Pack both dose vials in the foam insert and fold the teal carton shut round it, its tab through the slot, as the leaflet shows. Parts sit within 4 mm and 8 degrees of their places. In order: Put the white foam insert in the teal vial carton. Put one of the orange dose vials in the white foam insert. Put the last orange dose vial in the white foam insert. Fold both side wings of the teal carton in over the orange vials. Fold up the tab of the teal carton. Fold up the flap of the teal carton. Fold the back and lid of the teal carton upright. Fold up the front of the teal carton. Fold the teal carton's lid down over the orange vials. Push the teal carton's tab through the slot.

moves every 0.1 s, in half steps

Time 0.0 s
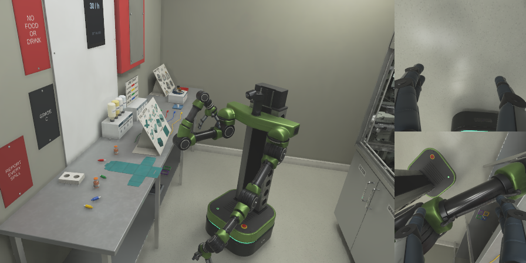C524 R537693713500600499402499478126t500425646i512574647m488574647e490715691 L534851551496600496430500571126t500575645i512426647m488426647e600763604

R502500501 L501498503
R502496501 L501494503
R501490503e501494498 L502488501e499488497
R501480503e500484500 L504478501e499476497
R501470503e500476500 L502468501e497462497
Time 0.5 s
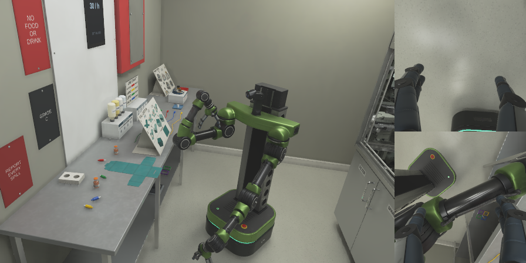C524 R537692713500600499402499478126t500425646i512574647m488574647e490713691 L534850551496600496430500571126t500575645i512426647m488426647e600762604

R502462501e501466498 L501458503e499456497
R502452501e501456498 L501450503e499458502
R502442501e501446498 L503440503e504464506
R501442503e501446498 L503440503e503460505
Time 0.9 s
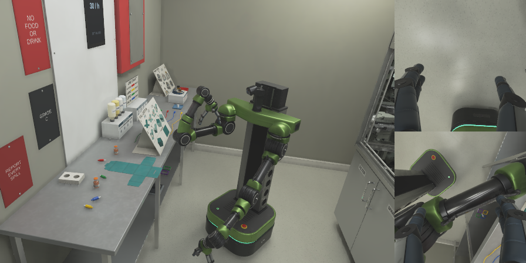C524 R537683713500600499402499478126t500425646i512574647m488574647e490705691 L534841551496600496430500571126t500575645i512426647m488426647e600756605

R501448503e501452498 L503446503e500452500
R502452501e501458498 L501452503e497444497
R502452501e503458499 L501450503e497446497
R502450501e501456498 L501448503e499446497
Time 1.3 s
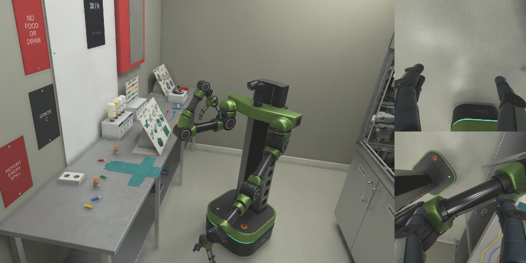C524 R537674713500600499402499478126t500425646i512574647m488574647e490695691 L534832551496600496430500571126t500575645i512426647m488426647e600748605

R501450503e501454498 L503446503e499446497
R501448503e501452498 L502446501e497444497
R501450503e501454498 L502448501e497446497
R502452501e501456498 L502450501e497448497
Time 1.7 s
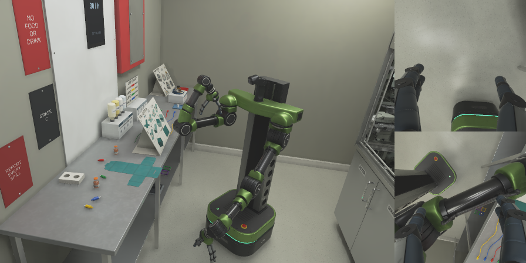C524 R537665713500600499402499478126t500425646i512574647m488574647e490686691 L534823551496600496430500571126t500575645i512426647m488426647e600739605

R502454501e503458499 L501452503e497448497
R504454501e503460499 L501452503e497448497
R504454501e501460498 L501452503e497448497
R501454503e501460498 L501452503e497448497
